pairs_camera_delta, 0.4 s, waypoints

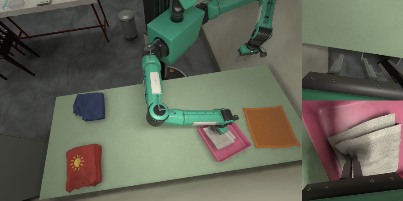R 416 193 896, 11 50 86, 40 77 -50, 5. L 626 -283 939, 6 40 91, -99 14 1, 49. Base. Camera 947, -6 -40 -91

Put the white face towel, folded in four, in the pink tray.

R: position x=+3 y=+7 z=-2 grip=+2 | L: position x=+0 y=+0 z=+0 | base forward=+0 left=+0 turn_left=+0.0
